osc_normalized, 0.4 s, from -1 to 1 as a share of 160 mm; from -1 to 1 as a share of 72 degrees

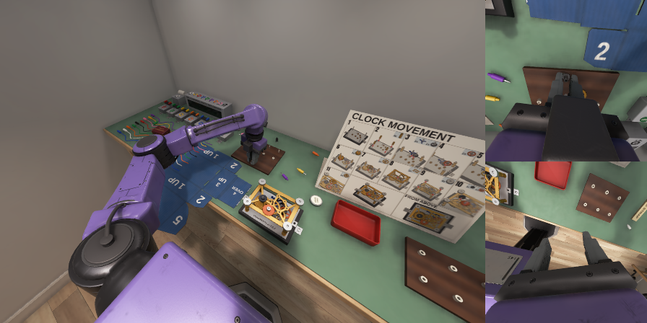R 370 -246 315, 0 0 -100, 46 -89 0, 62. L 555 266 36, 0 0 -100, 17 99 0, 16. Base. Head 32 46. Camera 118 43 537, 58 37 -72, 53 -85 0

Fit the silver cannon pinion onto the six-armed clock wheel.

[0.000, 0.000, 0.000, 0.000, 0.000, 0.000, -0.32, 0.000, 0.000, -0.029, 0.000, 0.000, 0.000, 0.66, 0.000, 0.000, 0.000, 0.000, 0.000]
